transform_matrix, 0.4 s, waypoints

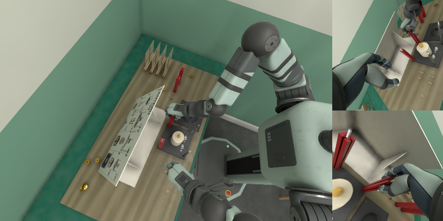R 490 -110 152, 0 0 -100, 96 -28 0, 13, tips 12 25 105, 20 51 106, 5 52 105, -8 36 47. L 455 141 290, 1 0 -100, -78 63 0, 39, tips 13 -14 104, 20 -66 105, 6 -66 105, -8 -34 55. Base. Camera 540 168 880, -2 -39 -92, -99 -14 8
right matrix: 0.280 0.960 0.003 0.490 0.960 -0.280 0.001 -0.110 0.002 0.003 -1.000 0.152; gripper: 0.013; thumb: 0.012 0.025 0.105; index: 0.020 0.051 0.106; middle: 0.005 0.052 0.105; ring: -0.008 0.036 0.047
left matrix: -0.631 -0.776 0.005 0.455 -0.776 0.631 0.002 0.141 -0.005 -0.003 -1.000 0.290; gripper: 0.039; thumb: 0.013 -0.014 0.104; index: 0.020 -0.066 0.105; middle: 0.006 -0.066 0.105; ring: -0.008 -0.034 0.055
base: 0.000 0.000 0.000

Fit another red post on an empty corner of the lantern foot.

right matrix: 0.280 0.960 0.004 0.490 0.960 -0.280 0.002 -0.111 0.003 0.003 -1.000 0.148; gripper: 0.000; thumb: 0.014 0.036 0.101; index: 0.019 0.045 0.104; middle: 0.005 0.046 0.103; ring: -0.008 0.035 0.047
left index: 0.021 -0.066 0.105
